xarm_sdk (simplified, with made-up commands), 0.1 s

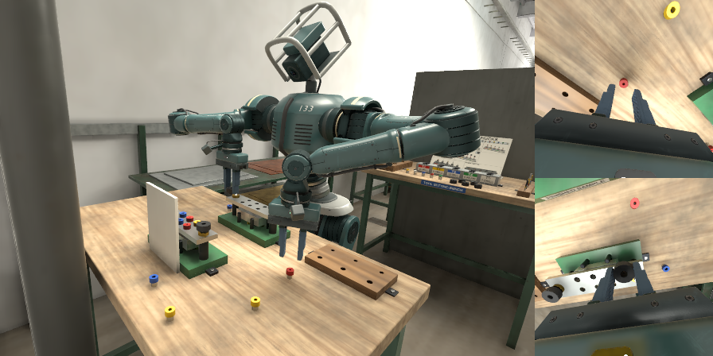R 302 -78 129, 0 2 -100, 1 -100 -2, 32. L 379 259 70, -1 0 -100, 50 -87 0, 31. Base. Camera 854 651 402, -68 -69 -25, -72 69 5
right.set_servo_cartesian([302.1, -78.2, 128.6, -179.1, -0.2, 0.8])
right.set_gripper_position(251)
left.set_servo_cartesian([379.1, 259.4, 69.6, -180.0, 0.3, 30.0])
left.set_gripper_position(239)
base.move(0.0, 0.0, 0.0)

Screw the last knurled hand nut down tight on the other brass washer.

right.set_servo_cartesian([275.2, -93.2, 141.0, -179.3, 0.3, 12.7])
right.set_gripper_position(1)
left.set_servo_cartesian([378.9, 259.2, 70.0, -180.0, 0.3, 30.1])
base.move(-0.2, -0.1, 0.0)
